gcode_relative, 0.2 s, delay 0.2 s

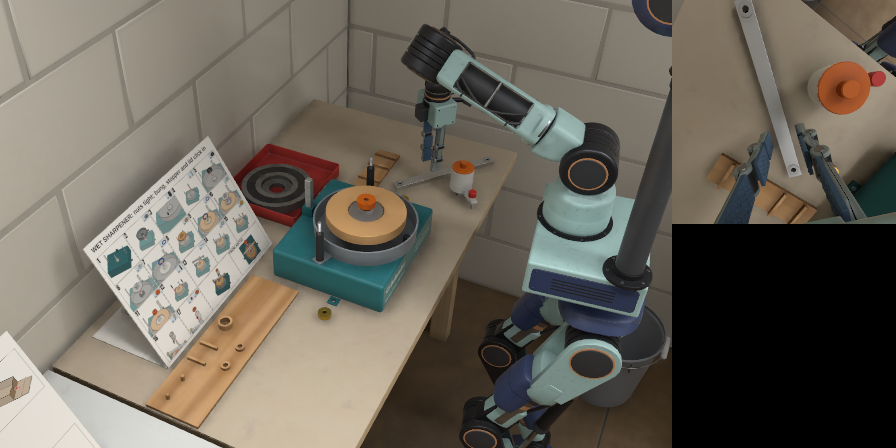R 394 -327 853, 0 0 -100, -68 74 0, 36. Base. Camera 90 1328 2032, 25 -72 -64, -95 -33 1

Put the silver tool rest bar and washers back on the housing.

G91 G1 X-0.2 Y-0.1 Z-0.7
